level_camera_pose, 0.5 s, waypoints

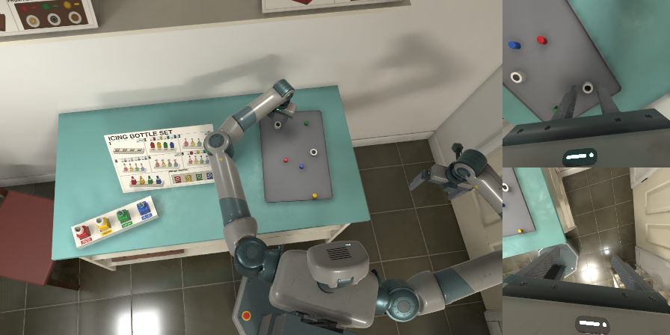R 673 1340 439, 0 100 0, 96 0 -27, 128. L 151 1586 838, 0 100 -1, -92 1 40, 45. Base. Camera 1659, 2 93 36, 100 -2 0
R668835360500600500596500473128 L538897459500600499408501540045 B500500500

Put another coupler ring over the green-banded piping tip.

L539899464500600500408500540045
